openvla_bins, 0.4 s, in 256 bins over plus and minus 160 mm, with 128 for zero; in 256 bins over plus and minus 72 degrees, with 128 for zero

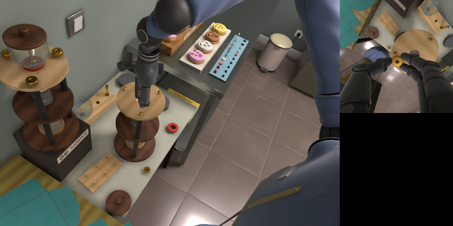R -92 -50 874, -17 62 77, -10 -78 61, 19, tips 0 -22 176, 15 20 178, -15 20 178. Camera 1816, 18 -61 -77

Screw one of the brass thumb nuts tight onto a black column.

125 146 143 129 125 123 7 128 128 128 128 128 128 128 128 128
